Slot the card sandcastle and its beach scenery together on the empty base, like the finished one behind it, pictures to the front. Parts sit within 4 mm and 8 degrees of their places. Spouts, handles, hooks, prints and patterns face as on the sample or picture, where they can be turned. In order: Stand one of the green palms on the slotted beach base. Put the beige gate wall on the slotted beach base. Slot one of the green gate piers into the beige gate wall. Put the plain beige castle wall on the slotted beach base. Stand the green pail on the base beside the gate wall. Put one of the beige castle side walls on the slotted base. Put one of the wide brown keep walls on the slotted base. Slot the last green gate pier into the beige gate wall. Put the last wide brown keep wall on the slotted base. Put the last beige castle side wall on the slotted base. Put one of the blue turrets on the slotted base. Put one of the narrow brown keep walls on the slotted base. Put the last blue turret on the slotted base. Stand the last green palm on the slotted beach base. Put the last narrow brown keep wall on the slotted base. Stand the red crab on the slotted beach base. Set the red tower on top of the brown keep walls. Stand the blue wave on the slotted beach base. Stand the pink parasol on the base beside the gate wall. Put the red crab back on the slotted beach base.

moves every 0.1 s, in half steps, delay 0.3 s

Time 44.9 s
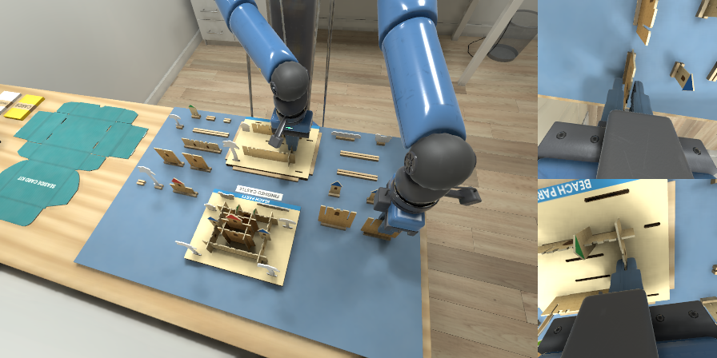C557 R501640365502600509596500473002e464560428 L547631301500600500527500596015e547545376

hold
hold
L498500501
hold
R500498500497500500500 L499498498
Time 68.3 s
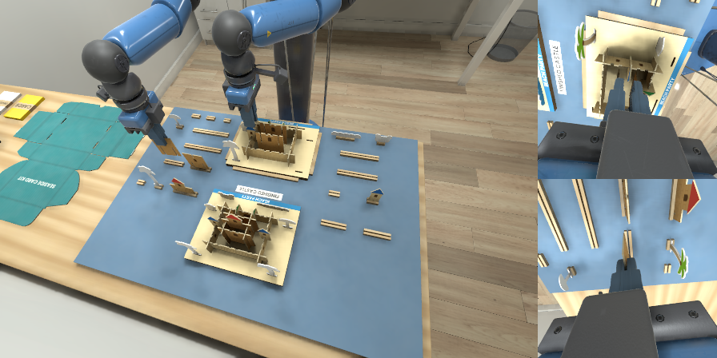C557 R415621362500600500485500401001e435567439 L475620372500600500527500596012e532570427

R589468506502452499500 L587500442
R590476507502448499500 L585500443
R592478506500446500500 L585500443
R593484508500444500500 L587500442
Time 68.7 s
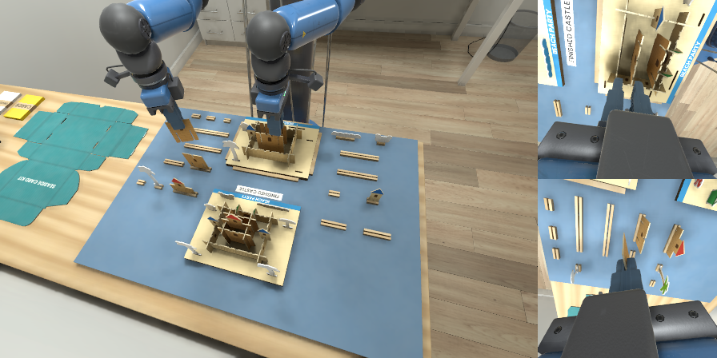C557 R435608363500600499521500402001e441568441 L496618358499600500527500596015e537571425

R595486506502444499500 L587500442
R596490508502446499500 L587502442
R595494506500450500500 L587502442
R593500508500454500500 L585508443
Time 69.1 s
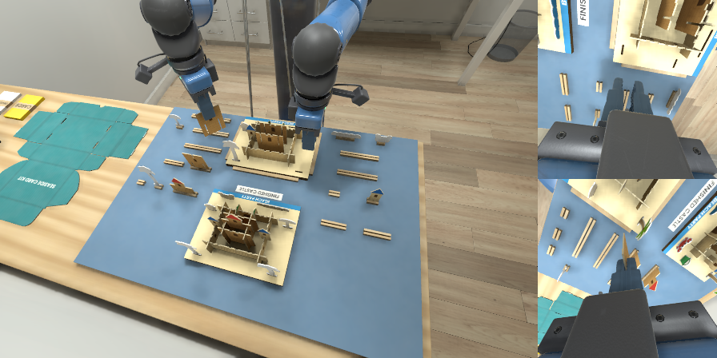C557 R453604365499600499555500417001e446568441 L512618347499600500527500596015e539570421

R593506508500458497500 L584512444
R587512507500462497500 L581518447
R575520505500466500500 L572526452
R554524504500472500500 L554530465
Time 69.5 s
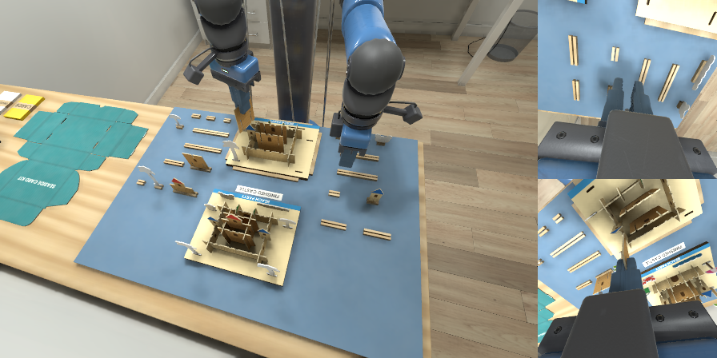C557 R477603366499600500585501448001e454567439 L534619333499600500527500596015e544567410

R528522502500480497500 L528528481
R510516502500488497500 L508518494
L499506498
hold
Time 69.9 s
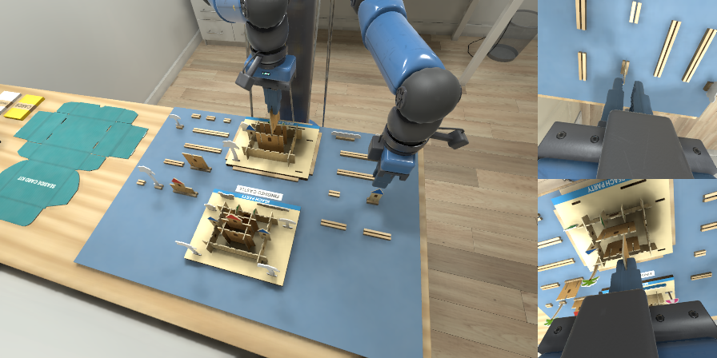C557 R491607368499600500595501468001e458566438 L548625324499600500527500596015e547565404

hold
hold
R502504499 L498508501
R502508499 L497520503
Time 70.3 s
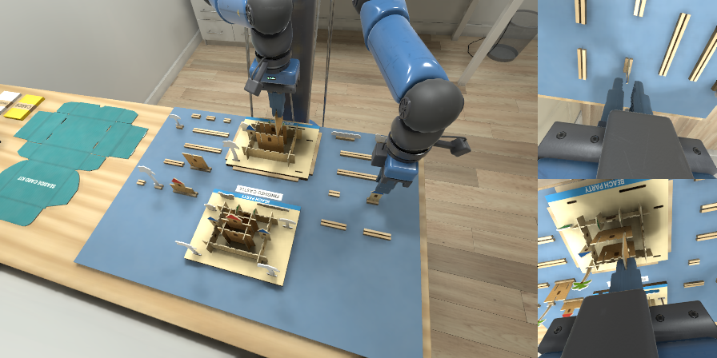C557 R492610368500600500596500473001e458566438 L549627323500600500527500596015e547564403

R500510500 L498532501
R498512501 L498540501
R498522501 L500532500
R500530500 L500518500
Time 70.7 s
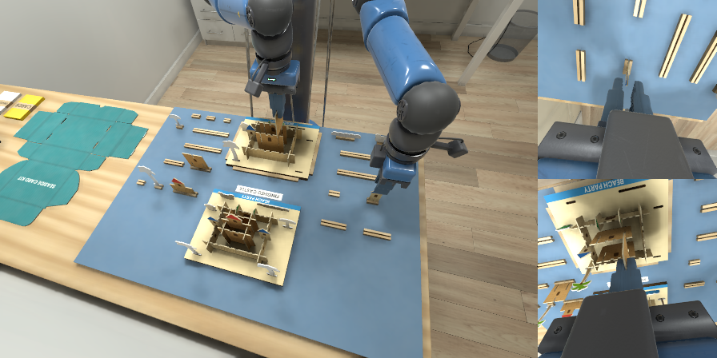C557 R493610368500600500596500473001e458566438 L549629323500600500527500596015e547564403

R500534500 L500508500
R500538503
R500538503
R500538503
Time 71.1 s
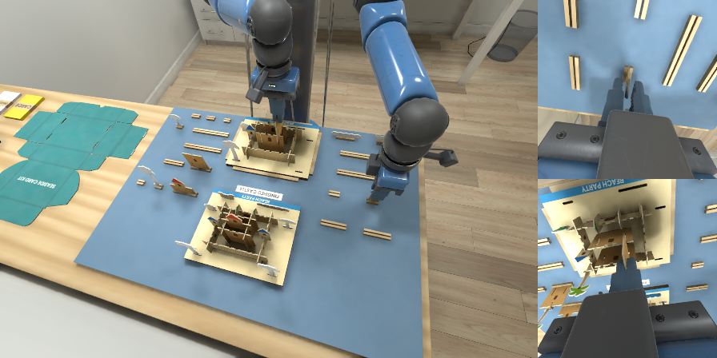C557 R492616367500600500596500473001e458566439 L548636323500600500527500596015e547564402

R498538501
R498548504
R501558507
R499566508
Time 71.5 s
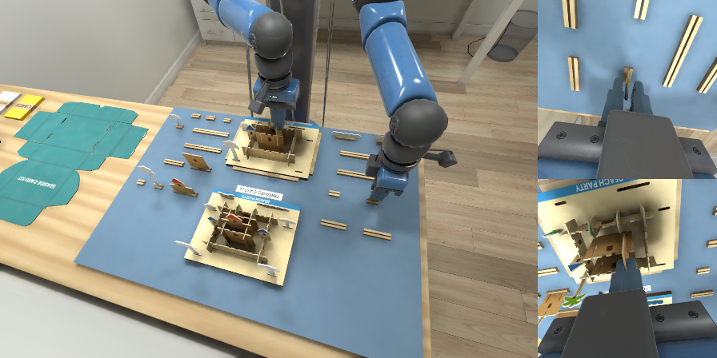C557 R492621367500600500596500473002e458566439 L548636323500600500527500596015e547564402

R500502494
R500502494
hold
hold
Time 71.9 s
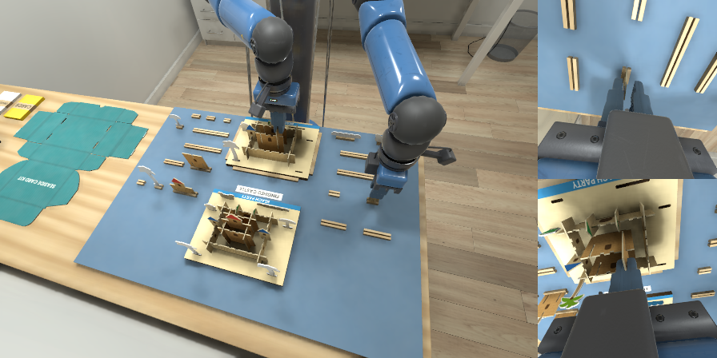C557 R492622366500600500596500473002e458565437 L548636324500600500527500596015e547563402

R503500500497500500500
L500498503
hold
R503500497497500497500
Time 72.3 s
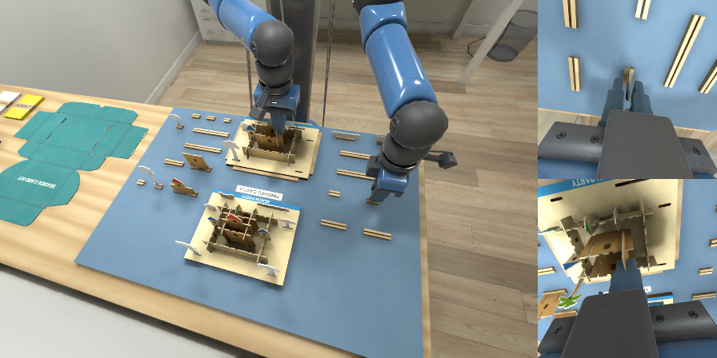C557 R492623366500600501596501473002e458565437 L548637323500600500527500596015e547564402

hold
R500502497
R499502498497500500500
hold
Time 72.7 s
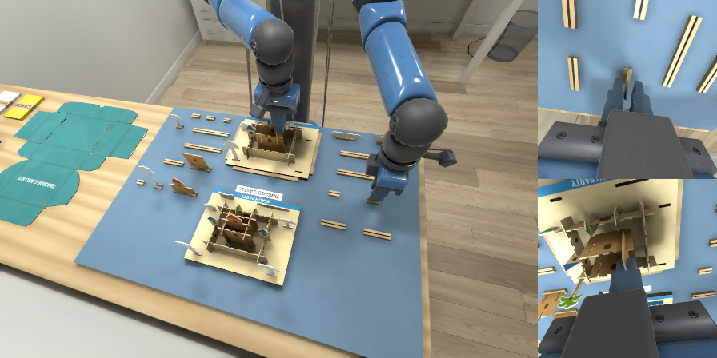C557 R492623366500600500596500473002e458566438 L548637323500600500527500596015e547564402

R500502500496500501500
R500502500493500501500
R501502502491500502500
R501504502490500503500
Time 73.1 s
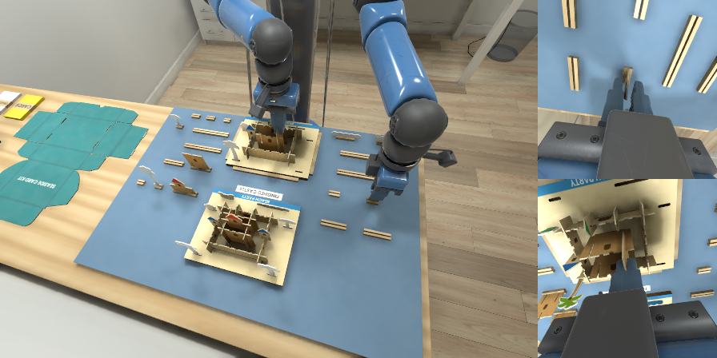C557 R492623366500600499596500473002e458566439 L548636323500600500527500596015e547564402

R500506500490500503500
R499510498
hold
hold
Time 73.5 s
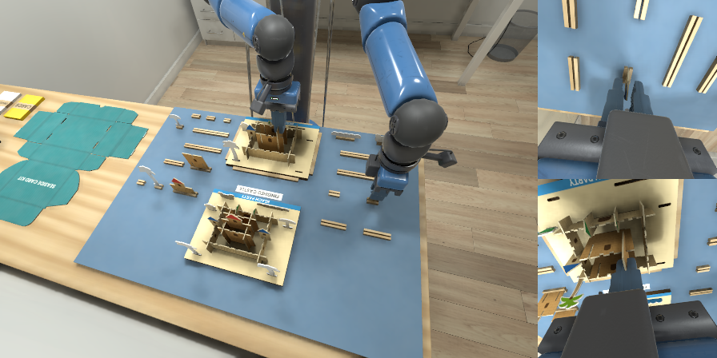C557 R493623367499600494596500473002e457567442 L548636323500600500527500596015e547564402

R500506497
R503502500
R501500502
R501502502
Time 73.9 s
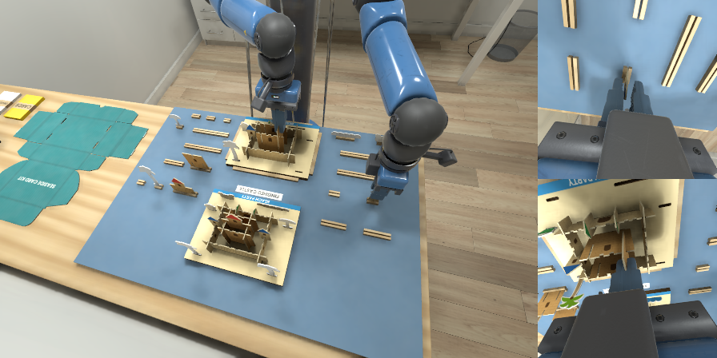C557 R493623367498600493596500473002e457567442 L548636324500600500527500596015e547564402

R501502502
R503502503
R501506502
R500510500
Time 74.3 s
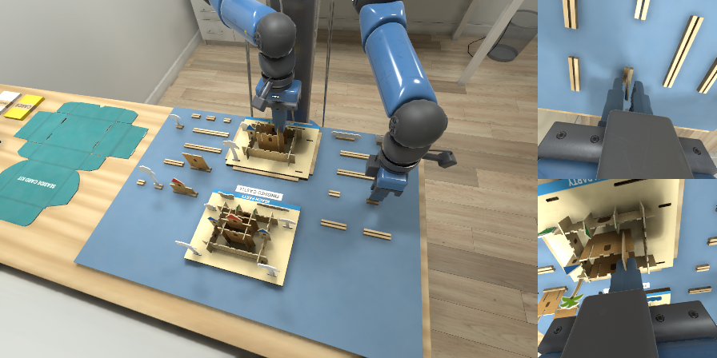C557 R493623367498600492596500473002e457567443 L548637323500600500527500596015e547564402

R502512499
R502512499
R501510502
R501506502
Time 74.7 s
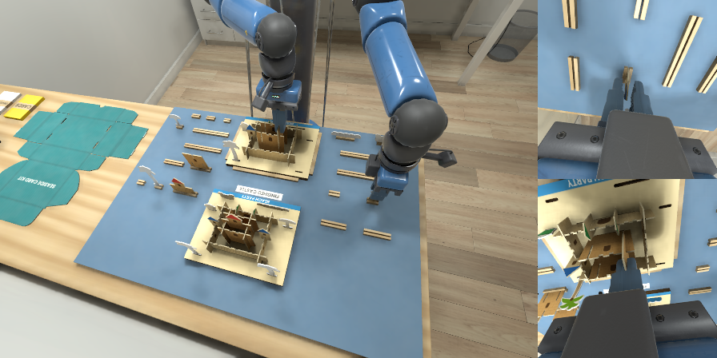C557 R493624367498600492596500473002e457567443 L548636323500600500527500596015e547564402

hold
hold
R500506500
R498512501
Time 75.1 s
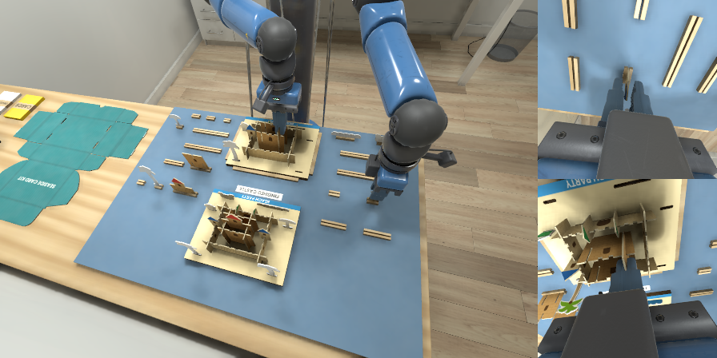C557 R493625368498600492596500473002e457568443 L548637323500600500527500596015e547564402

R498520501
R500528500
R500532500
R498534501
R500528500
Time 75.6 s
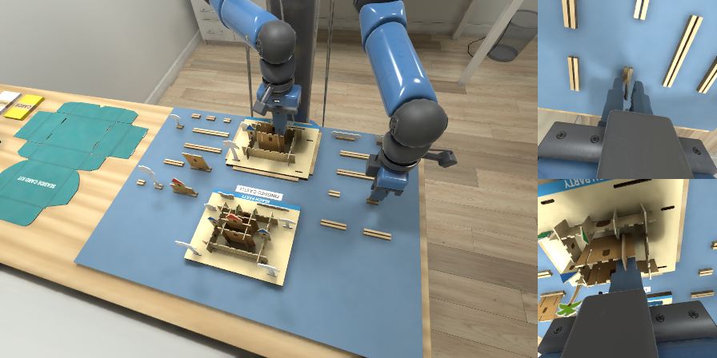C557 R493627367498600492596500473002e457568443 L548636323500600500527500596015e547564402

hold
hold
hold
R501514502
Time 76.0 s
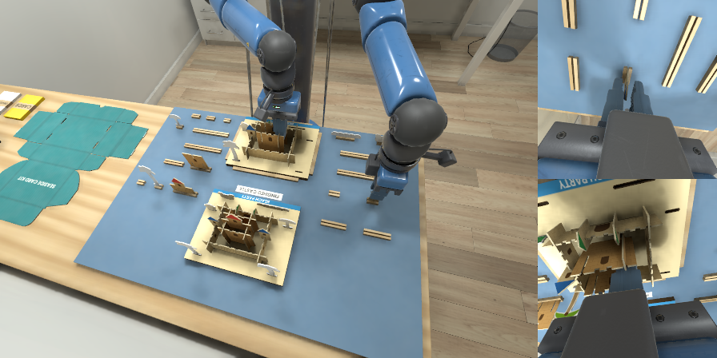C557 R493631367498600492596500473002e457567443 L548636323500600500527500596015e547564402

R500516500
hold
hold
R501510502
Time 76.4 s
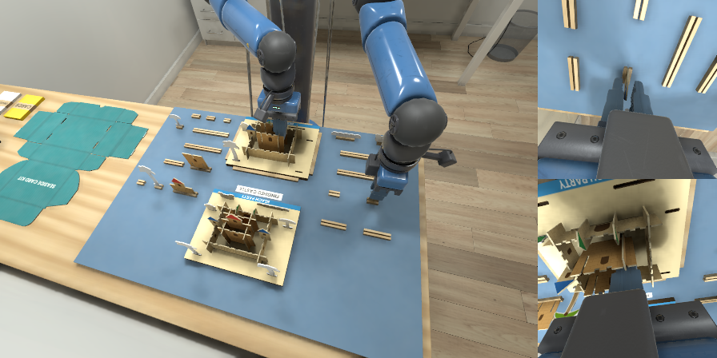C557 R493631367498600492596500473002e457567442 L548636323500600500527500596015e547564402

R501504502499500498510 L500502497500500500485
R501502502
hold
hold
hold
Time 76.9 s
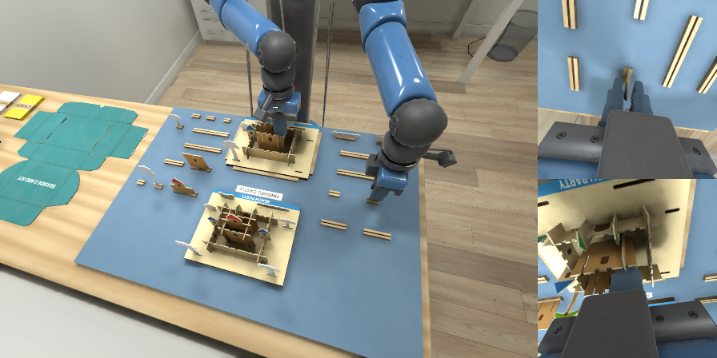C557 R493631367498600492596500473002e457568443 L548637323500600500527500596015e547564402

hold
R499496498 L500498500
R500484500509500498500 L500490500
R501468504515500495500 L500480500
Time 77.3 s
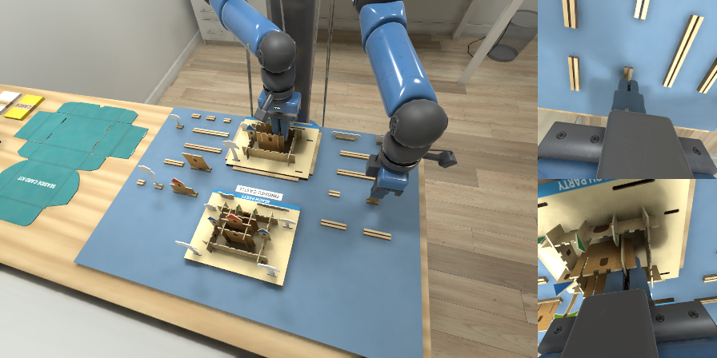C557 R493632368498600492596499473012e457568443 L548637323500600500527500596002e547564402

R497456503 L500468503
R489450499503504500503 L498458504
R463460490503516500500 L485456513
R433474480500530500500 L470462526
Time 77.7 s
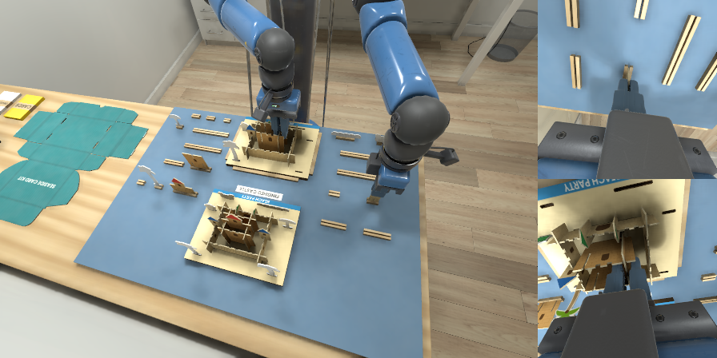C557 R493627368500600498596499473012e457567441 L548633323500600500527500596002e547564403

R413488475500538500500 L457472539
R403496472500540500500 L446476548
R399498471500546500500 L442482552
R399498471500550500500 L442488552
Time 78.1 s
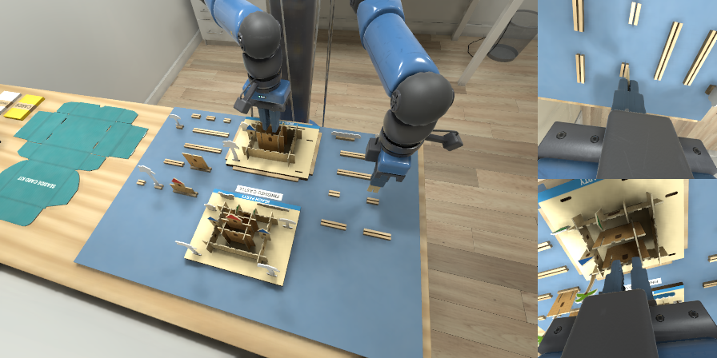C557 R482619365500600499591499458015e453567440 L544624327500600499527501596002e545567409

R402500471500554500500 L443492554
R403500469500558500500 L443494554
R400498469500560500500 L443498554
R399498471500560500500 L442500552
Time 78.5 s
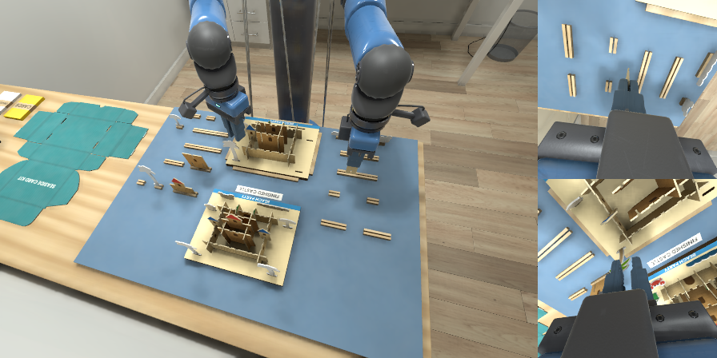C557 R462619359501600499573499432015e448567438 L533621337500600499527500596002e543569417

R402500471500558500500 L442500552
R402500471501556502500 L442500552
R402500471500550503500 L442500552
R402498471498546501500 L445500549
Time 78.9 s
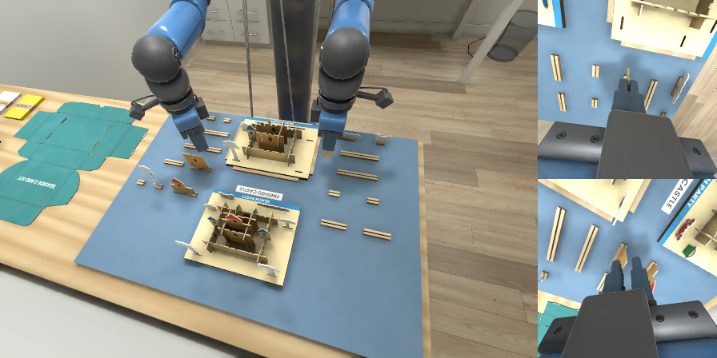C557 R438619351501600499530499405015e440564431 L518620351500600500527500596002e542572427

R409500473500542500500 L454502545
R421500475500536500500 L462502535
R445502481498528501500 L474504522
R468504490498518501500 L486504512
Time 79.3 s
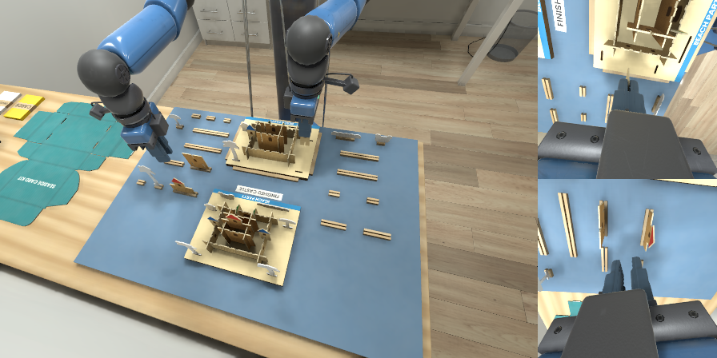C557 R416619345501600499492499400015e431558422 L506620362500600500527500596002e542572433

R487504498500508500500 L497504505
hold
hold
hold
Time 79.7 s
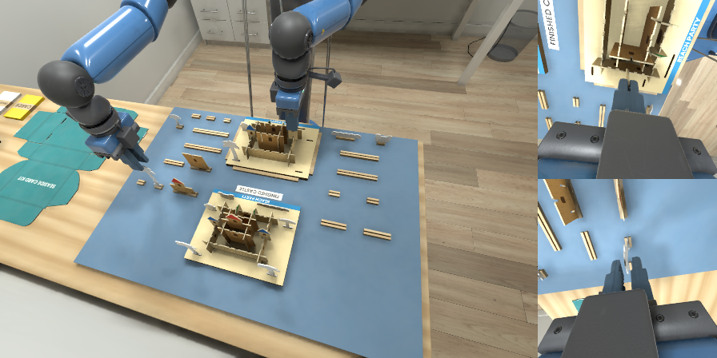C557 R405620341501600499474499403015e428555419 L501621366500600500527500596002e542572434

R500508503 L499502496
R500520506 L499508493
R500530503 L500510497
R499532498 L500512500
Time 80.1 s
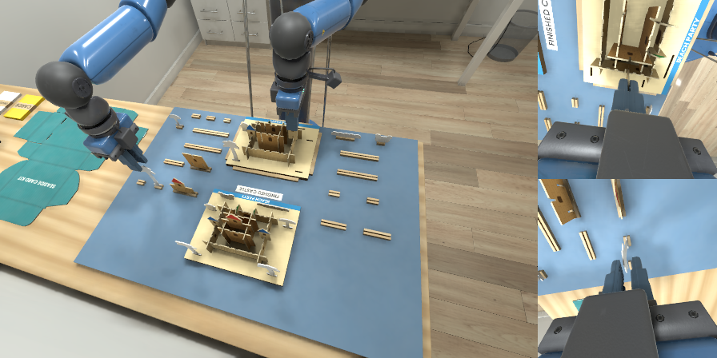C557 R405620341501600499473499404015e427555419 L501621366500600500527500596002e542572434

R499526496 L500520500
R499518496 L500526500
L501530502
L501530504
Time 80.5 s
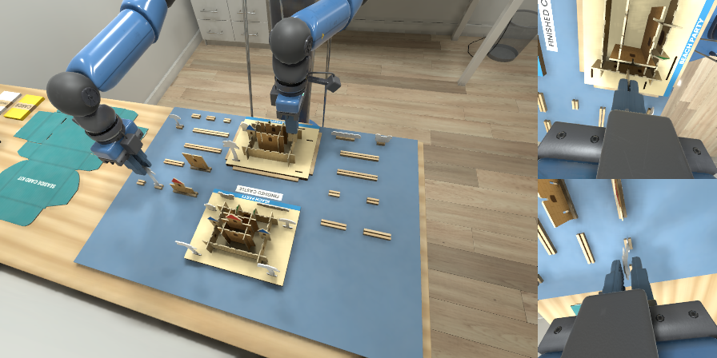C557 R405626342501600499473499404015e427555418 L501624365500600500527500596002e542572434

L501522502
L500510500
hold
R500500500
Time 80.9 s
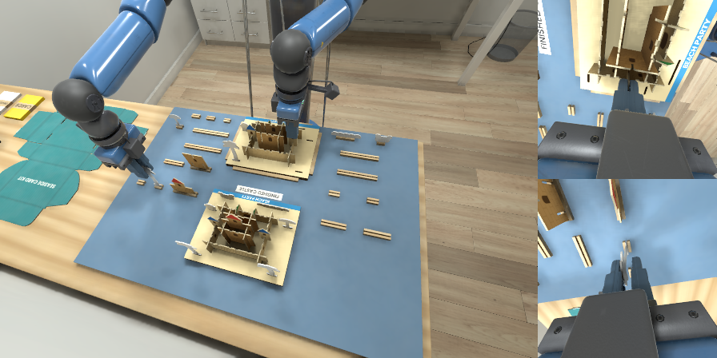C557 R404628341501600499473499404015e427554417 L501629366500600500527500596002e542572434

R500500500500500500485 L500504500500500500510
hold
hold
hold
hold
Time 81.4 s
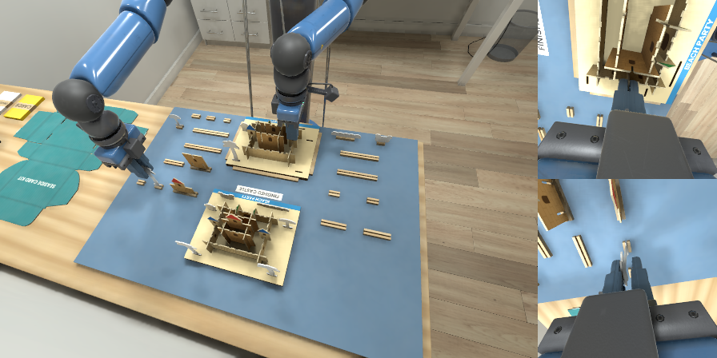C557 R405628341501600499473499404014e427554417 L501630366500600500527500596002e542572434

hold
R500498500 L500496500
R500484500 L500488500
R502468499 L500478500
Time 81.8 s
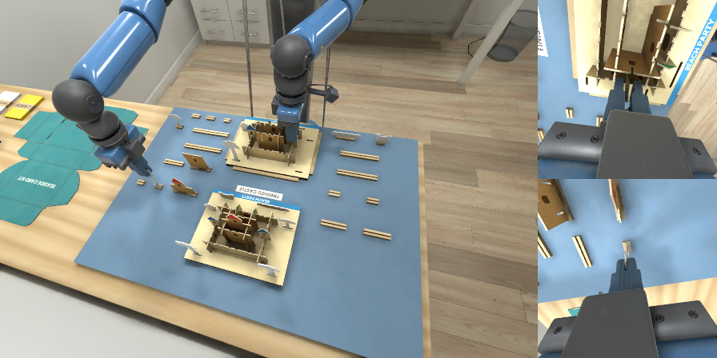C557 R404628341501600499473499404002e427554417 L501631366500600500527500596012e542572434

R513462500 L501464502
R529466504 L504452502500500500503
R559478505 L520456502
R589488506 L541466502
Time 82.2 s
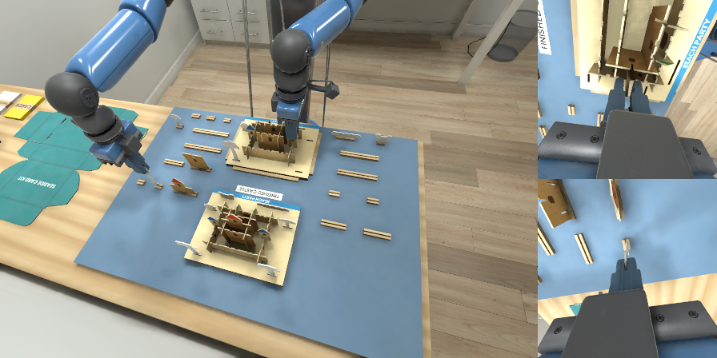C557 R405623341501600499473499404002e427555418 L501627366500600500527500596012e542572434

R605496506 L564480504
R609498505 L579492506
R610500506 L583500505
R610500506 L583504505
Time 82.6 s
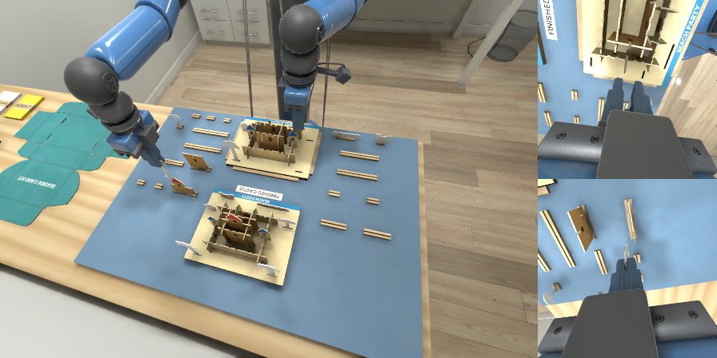C557 R420619342500600499473499404002e433558421 L507618366500600500527500596015e543573435

R607500506 L583508505
R607500506 L582510504
R607500506500500500500 L580512505
R609500505 L580514505
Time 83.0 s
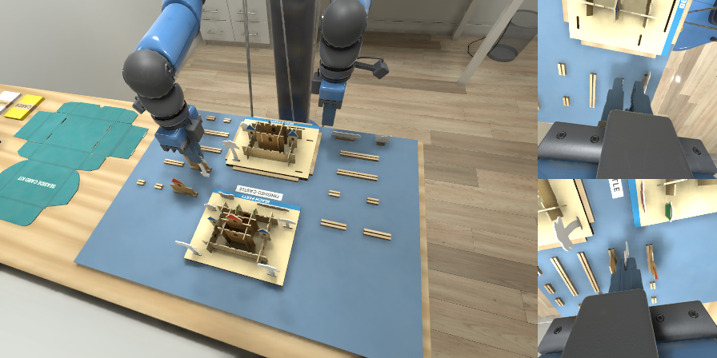C557 R445619343500600499473499404002e442560424 L526618367500600500527500596015e547573442

R609498505 L582518504
R607498506 L580522505
R607500506 L578530505
R607502506 L571536503
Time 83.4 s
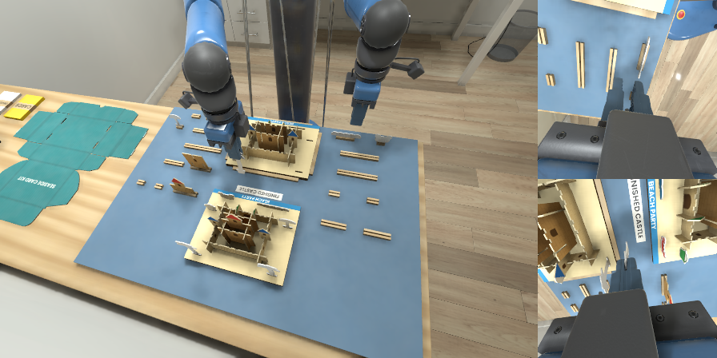C557 R472619345500600499473499404002e454559423 L546622368499600500527500596015e547573448

R600506504 L557538502
R588512504 L539538503
R561516503 L520532502
R533516501 L507520499
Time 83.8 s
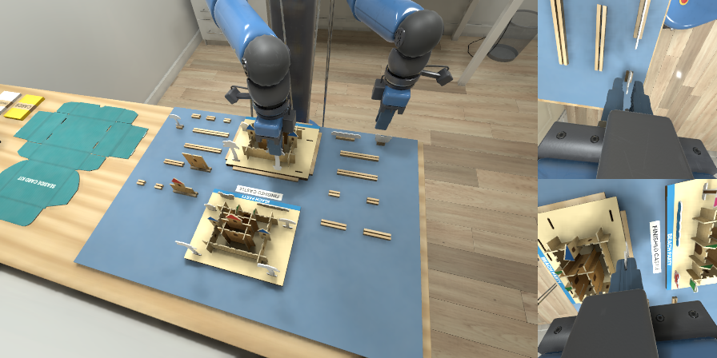C557 R495620346500600499473499404002e464555420 L561630369499600500527500596015e545573448

R511510501 L502508499
L498502501
hold
hold
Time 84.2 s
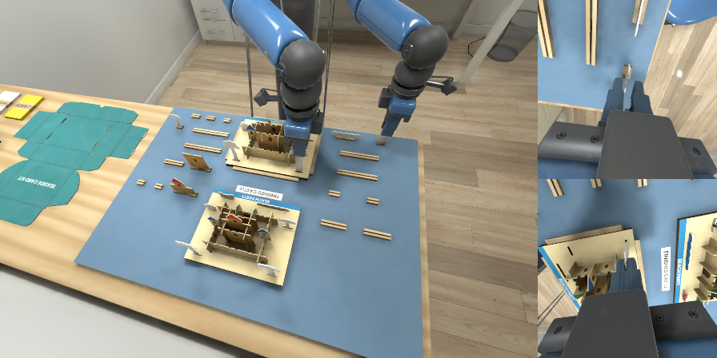C557 R505623346500600499473499404002e469552418 L564635369500600500527500596015e545573447

hold
hold
R498504501
R497508503
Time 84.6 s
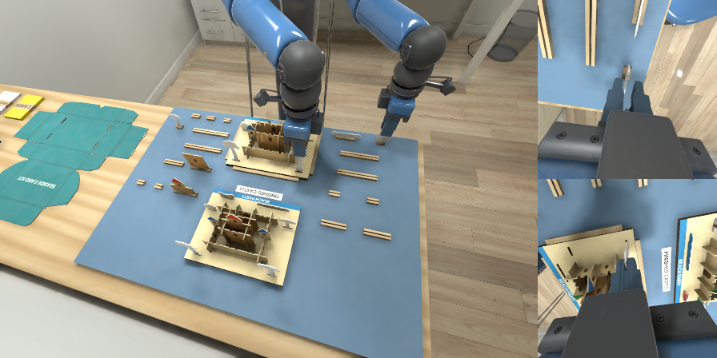C557 R504623346500600499473499404002e469552418 L564635370500600500527500596015e545573447

R498510501
R500512500
R500516500
R500520500
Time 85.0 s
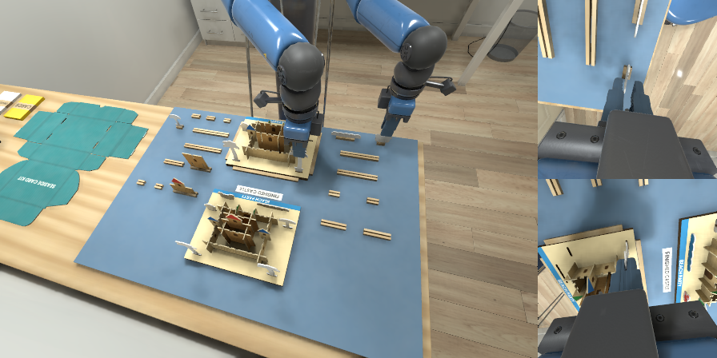C557 R504624347500600499473499404002e469552418 L564635370500600500527500596015e545573447

R500514500
hold
hold
R500506500500500500510
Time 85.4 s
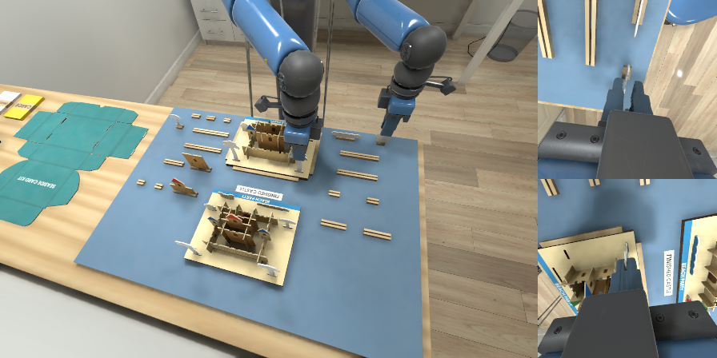C557 R504627347500600499473499404002e469551417 L564635370500600500527500596015e545573447

hold
hold
hold
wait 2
R500490500
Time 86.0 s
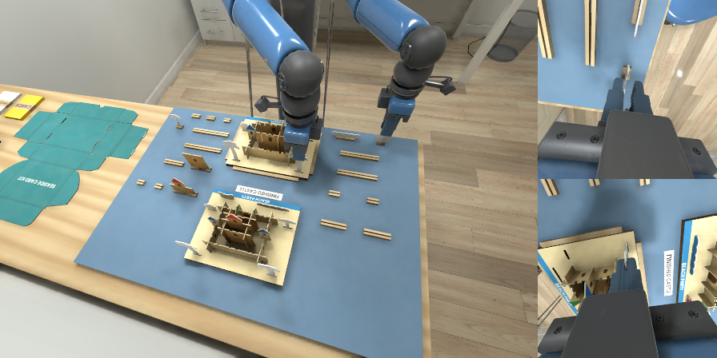C557 R504627347500600499473499404002e469551417 L564635370500600500527500596015e545573447

R498474501
R494462502
R487456503
R463460506500500500503
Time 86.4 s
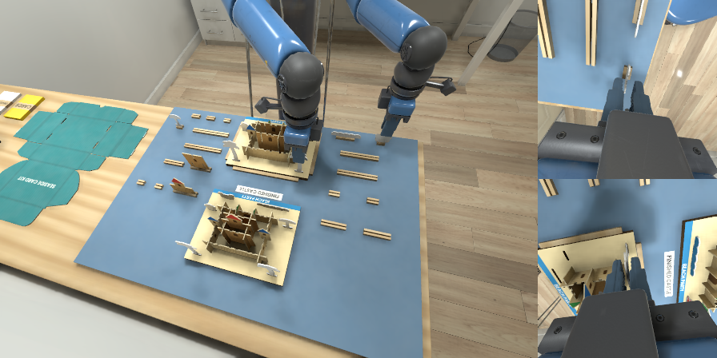C557 R504627347500600499473499404012e469551418 L564635370500600500527500596015e545573447

R430472507
R405484512
R397492514
R394498514
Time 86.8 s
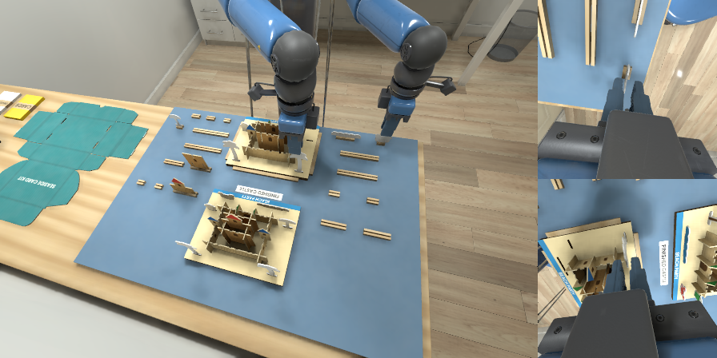C557 R498618347500600498473498404012e463556422 L564635370500600500527500596015e545573447

R394500514
R395502513
R395504513
R395508513
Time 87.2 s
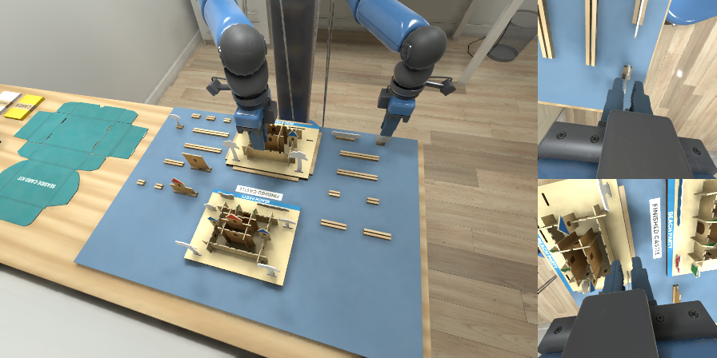C557 R478616350500600498473499404015e455561427 L564635370500600500527500596015e545573447

R395514513
R400520512
R410526511
R436530508
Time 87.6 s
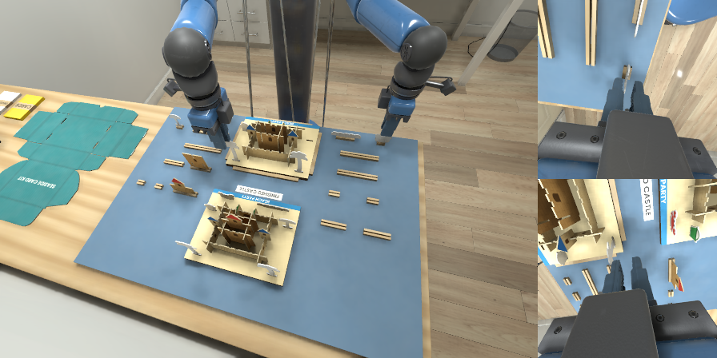C557 R451618353500600499473499404015e444565434 L564635370500600500527500596015e545573447

R464528504
R486520502
hold
hold
